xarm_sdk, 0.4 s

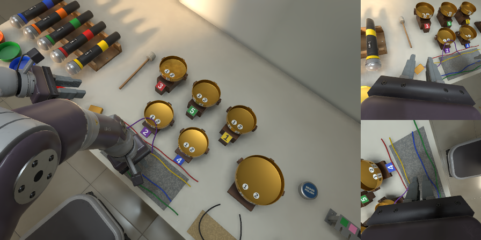R 464 -60 72, 11 -25 -96, -99 8 -13, 12. L 469 223 149, 72 -24 -65, -31 -95 1, 30. Camera 401 -199 749, 34 22 -91, 71 -69 10
right.set_servo_cartesian([463.6, -59.8, 71.9, -172.4, -14.0, -96.4])
right.set_gripper_position(113)
left.set_servo_cartesian([469.5, 222.7, 149.3, 179.5, -49.7, -17.6])
left.set_gripper_position(270)

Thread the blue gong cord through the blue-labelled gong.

right.set_servo_cartesian([447.5, -64.9, 74.5, -177.2, -36.2, -74.9])
left.set_servo_cartesian([469.4, 223.2, 149.3, 179.5, -49.8, -17.6])
